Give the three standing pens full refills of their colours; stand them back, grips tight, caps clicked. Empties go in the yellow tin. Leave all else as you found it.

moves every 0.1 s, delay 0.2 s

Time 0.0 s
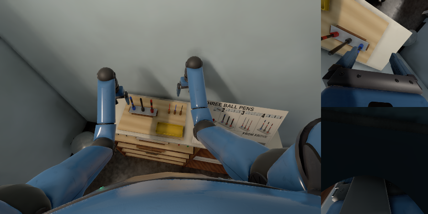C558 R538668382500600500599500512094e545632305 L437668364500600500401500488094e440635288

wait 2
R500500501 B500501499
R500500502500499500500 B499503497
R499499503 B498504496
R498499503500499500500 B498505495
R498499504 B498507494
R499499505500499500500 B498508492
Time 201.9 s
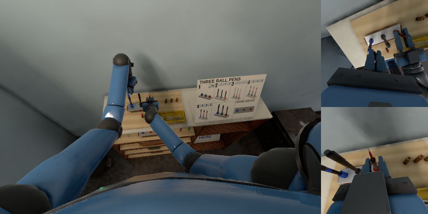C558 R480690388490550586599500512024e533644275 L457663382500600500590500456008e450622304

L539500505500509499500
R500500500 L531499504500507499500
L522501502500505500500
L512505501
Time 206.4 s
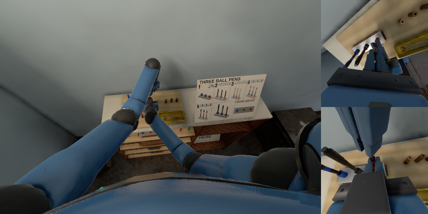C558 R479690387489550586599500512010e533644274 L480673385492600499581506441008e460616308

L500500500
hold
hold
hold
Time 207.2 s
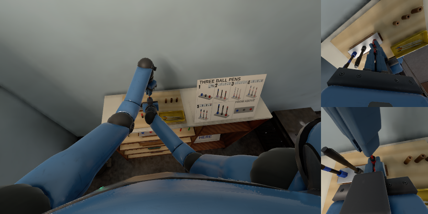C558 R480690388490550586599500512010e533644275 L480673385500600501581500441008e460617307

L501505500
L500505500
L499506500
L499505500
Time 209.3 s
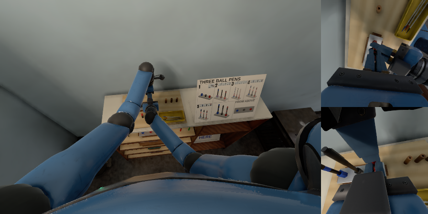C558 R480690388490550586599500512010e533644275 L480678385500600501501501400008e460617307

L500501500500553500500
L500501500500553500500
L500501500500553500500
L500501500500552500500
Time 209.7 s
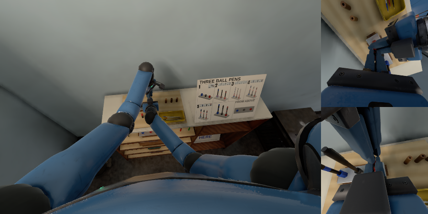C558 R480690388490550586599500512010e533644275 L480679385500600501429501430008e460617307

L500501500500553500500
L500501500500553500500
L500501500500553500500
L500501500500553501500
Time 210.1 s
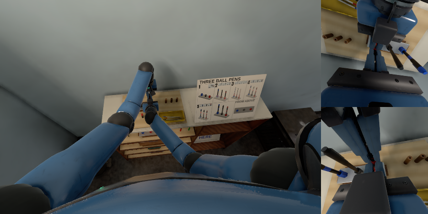C558 R480690388490550586599500512010e533644275 L480679385501600500400501503008e460617307

L500501500501552501500
L500501500500553500500
L500501500500553500500
L499501500500552500500
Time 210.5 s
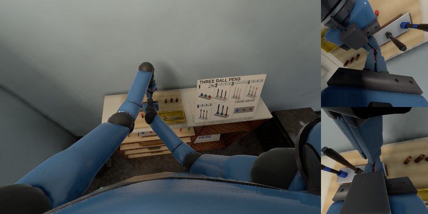C558 R480690388490550586599500512010e533644275 L480679385500600500432500574008e460617308

L499501500500552500500
L500501500500553500500
L500501500501553500500
L500501500501553500500
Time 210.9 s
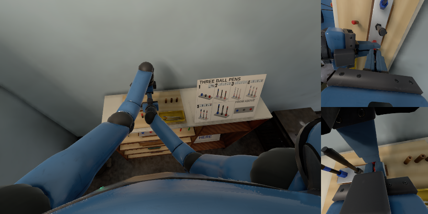C558 R480690388490550586599500512010e533644275 L480679385500600500506500600008e460617308

L499501500501553500500
L499501500500553500500
L500501500500553501500
L500501500501553501500
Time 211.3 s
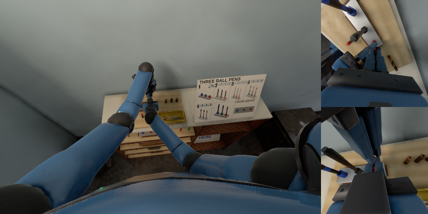C558 R480690388490550586599500512010e533644275 L480679385501600500576499565008e459617307

L500501500501549500510
L500501500500530500509
L500501500500510500500
hold
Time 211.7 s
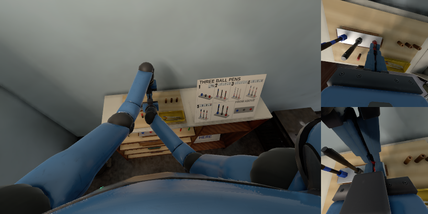C558 R480690388490550586599500512010e533644275 L480679385500600500600500505008e460617307

L500500501500500500500
hold
L500499500500496500500
L500499499500477500500
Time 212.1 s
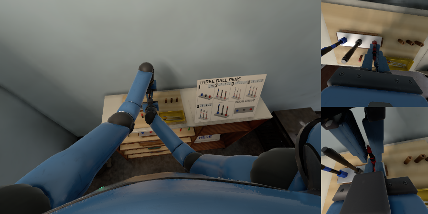C558 R480690388490550586599500512010e533644275 L480679385500600500600500503017e460617307

L500500500500457500500
L500500500500448500500
L500499500500447500500
L500500500500447500500
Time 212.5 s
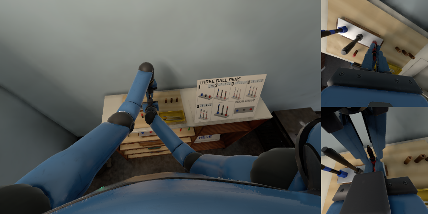C558 R480690388490550586599500512010e533644275 L480679385500600500584500554017e460617307

L500500500500446500500
L500499500500446500500
L500499499500447500500
L500500499500447500500
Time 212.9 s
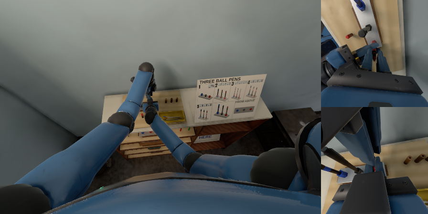C558 R480690388490550586599500512010e533644275 L480679385500600500518500598017e460617307

L500500500500447500500
L500500500500446500500
L500500500500446500500
L500500500500446500500
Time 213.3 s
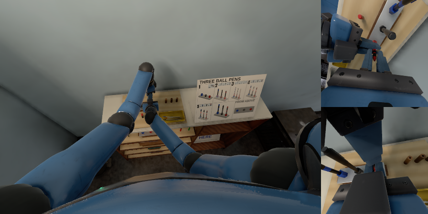C558 R480690388490550586599500512010e533644275 L480679385500600500441500581017e460617307

L500499500500446499500
L500499500500447499500
L500500499500447500500
L500500500500447500500
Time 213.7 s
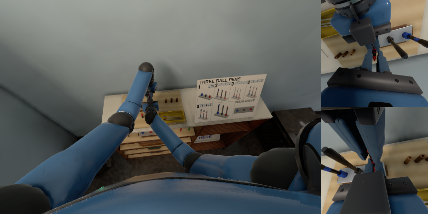C558 R480690388490550586599500512010e533644275 L480679385500600500401500513017e460617307

L500500500500446500500
L500499500500446500500
L500500500500446500500
L500500500500446499500
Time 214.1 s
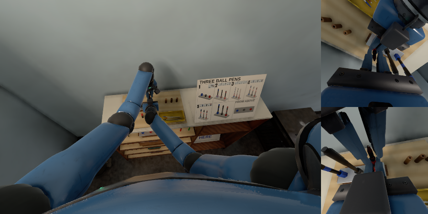C558 R480690388490550586599500512010e533644275 L480679385500600500423500437017e460617307

L500500500500447499500
L500499499500447500500
L500499499500446500500
L500500500500446500500
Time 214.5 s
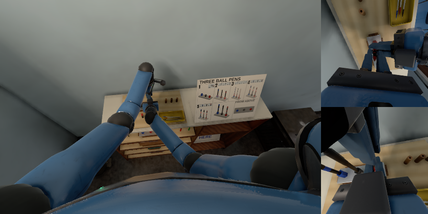C558 R480690388490550586599500512010e533644275 L480679385500600500493500400017e460617307

L500500500500447500500
L500500500500447500500
L500500500500450500500
L500499500500469500500
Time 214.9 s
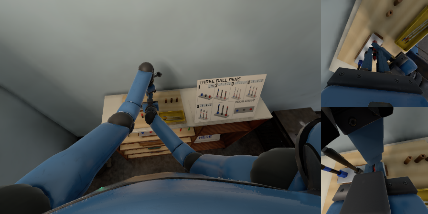C558 R480690388490550586599500512010e533644275 L480679385500600500568500426017e460617307

L500499500500489500500
hold
L500500500500500500483
hold
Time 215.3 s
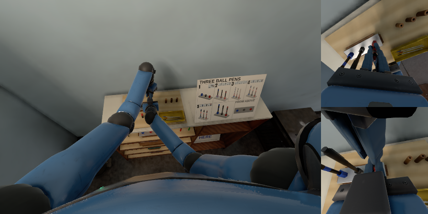C558 R480690388490550586599500512010e533644275 L480679385500600500585500448017e460617307

hold
hold
hold
hold
hold
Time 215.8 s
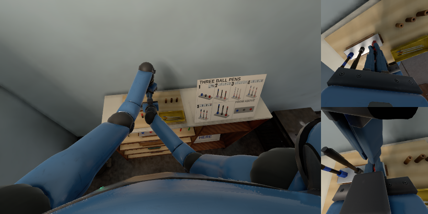C558 R480690388490550586599500512010e533644275 L480679385500600500585500448009e460617307

hold
L500500500500523500500
L500500500500545500500
L500500500500553500500
L500500500500553500500
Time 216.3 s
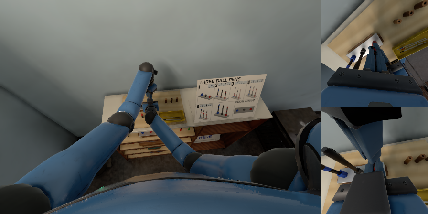C558 R480690388490550586599500512010e533644275 L480679385500600500563500423008e460617307

L500500500500554500500
L500500500500554500500
L500500500500553500500
L500500500500553500500
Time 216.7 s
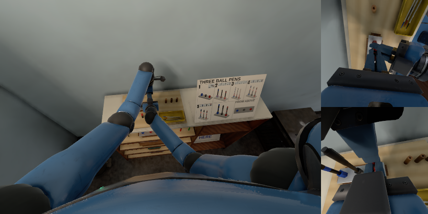C558 R480690388490550586599500512010e533644275 L480679385500600500487500401008e460617307

L500500500500554500500
L500500500500554500500
L500500500501554500500
L500500500501554500500
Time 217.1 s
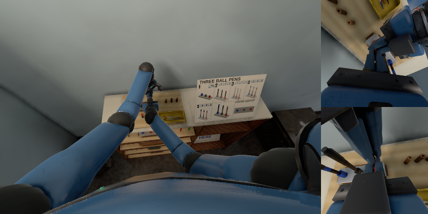C558 R480690388490550586599500512010e533644275 L480679385500600500419500441008e460617308

L500500500500553500500
L500500500500553500500
L500500500500554500500
L500500500500554500500
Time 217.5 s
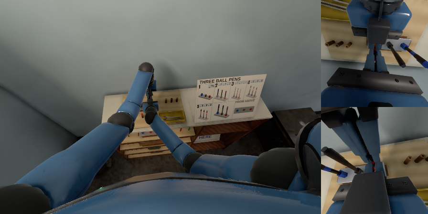C558 R480690388490550586599500512010e533644275 L480679385500600500402500518008e460617307

L500500500501554500500
L500500500501553500500
L500500500500553500500
L500500500500554500500
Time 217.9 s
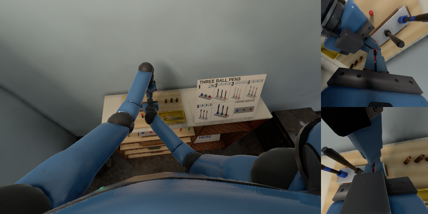C558 R480690388490550586599500512010e533644275 L480679385500600500446500584008e460617307

L500500500501554500500
L500500500501553500500
L500500500500553500500
L500500500500554500500
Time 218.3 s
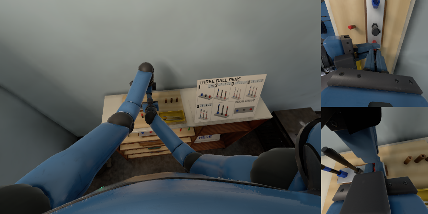C558 R480690388490550586599500512010e533644275 L480679385500600500524500597008e460617307

L500500500501554500500
L500500500501554500500
L500500500500553500500
L500500500500549500510
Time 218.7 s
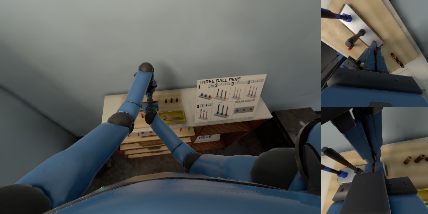C558 R480690388490550586599500512010e533644275 L480679385500600501587499549008e460617307

L500500500500531500509
L500500500500511500500
hold
hold
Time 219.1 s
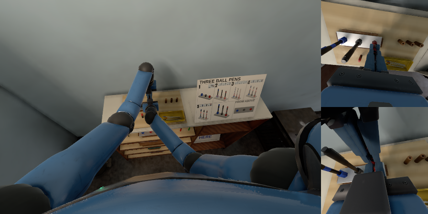C558 R480690388490550586599500512010e533644275 L480679385500600500600500503016e460617307

hold
L500499500500496500500
L500499500500477500500
L500500500500457500500
L500500499500447500500
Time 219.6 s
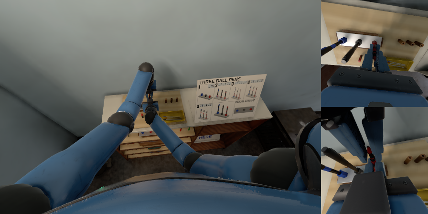C558 R480690388490550586599500512010e533644275 L480679385500600500599500510017e460617307

L500500499500445500500
L500500500500445500500
L500500500500446500500
L500499500500446500500
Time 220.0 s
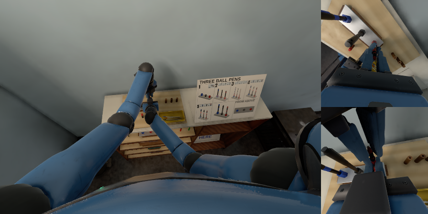C558 R480690388490550586599500512010e533644275 L480679385500600500563500578017e460617307

L500499500500446500500
L500500500500445500500
L500500500500449500500
L500500500500469500500
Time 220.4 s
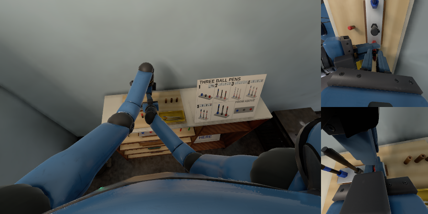C558 R480690388490550586599500512010e533644275 L480679385500600501485499599017e460617307

L500499500500489500500
hold
hold
R500500500500500500504 L500500500500500499494
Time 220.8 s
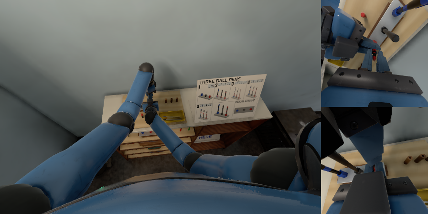C558 R480690388490550586599500512010e533644275 L480679385500600501449499586017e460617307

hold
hold
hold
hold
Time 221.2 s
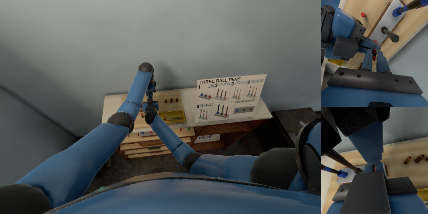C558 R480690388490550586599500512010e533644275 L480679385501600501449500586017e459617307

L500500499500500500496
hold
L500500500
L500500500500504501500
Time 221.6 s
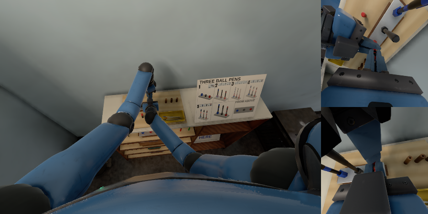C558 R480690388490550586599500512011e533644275 L480679385501600501449500586008e459617307

L500500500500523501497
L500500500500544500500
L500500500500553500500
L500500500500554500500
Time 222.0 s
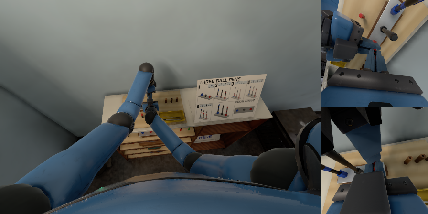C558 R480690388490550586599500512011e533644275 L480679385500600500471500596008e460617307

L500500500500555500500
L500500500500555500500
L500500500501554501500
L500501500501554500500
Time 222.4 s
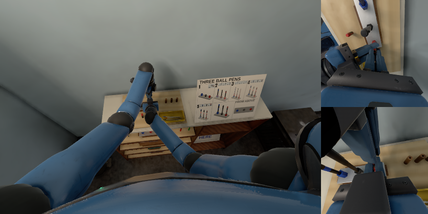C558 R480690388490550586599500512011e533644275 L480679385501600500551500586008e460617308

L500501500500554500500
R500500500500500500516 L500501500500551500521
L500500500500532500500
L500500500500511500500
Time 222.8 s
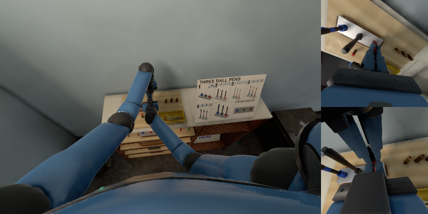C558 R480690388490550586599500512011e533644275 L480679385500600500597500522009e460617308

hold
hold
hold
hold
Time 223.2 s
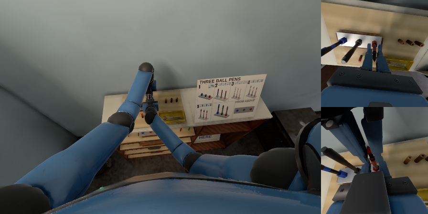C558 R480691388490550586599500512027e533644275 L480679385500600500600500504030e460617307

hold
R502496490499500500500 L500489499500488500500
R506492480497500500496 L500478499500473500500
R513488476496500499500 L498473496500461500500
R522483478496500499500 L496474491500452500500
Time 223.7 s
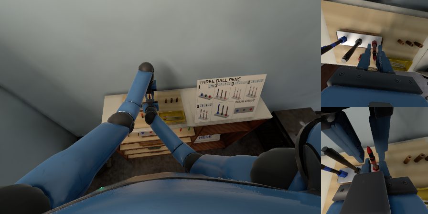C558 R481690384490551585599500512027e536646271 L480676384500600500599500517030e460617307

R531479487495500500500 L492484484500447500500
R536478496495500500500 L488496478499445500500
R534480500496500499500 L486502477499444500500
R528484500496500499500 L486503477499444500500
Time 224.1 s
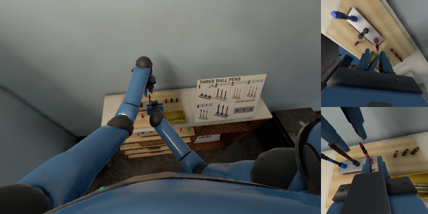C558 R491682378490557582599501512023e543648263 L477668380500600501562499579030e457623302

R521488500 L488506479499445500500
R514491500499500499500 L489510481500445500500
R507495500 L490516483500444500500
R502498500500501500500 L492522485499444500500
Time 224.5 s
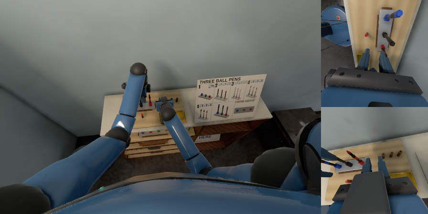C558 R503675377490561579599500512023e546648260 L472670370500600500482500598030e454631293

L494528489499445500500
L495533491500445500500
L496532493500449500500
L497528494500456500500
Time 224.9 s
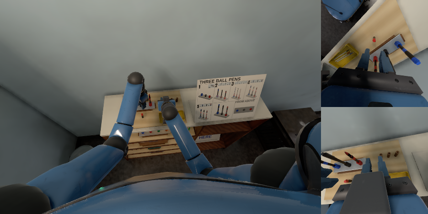C558 R504674377491561579599500512023e546648261 L468680364500600500415500552030e452635286

L498520496500467500500
L498514497500477500500
L499507499500488500500
L500502499
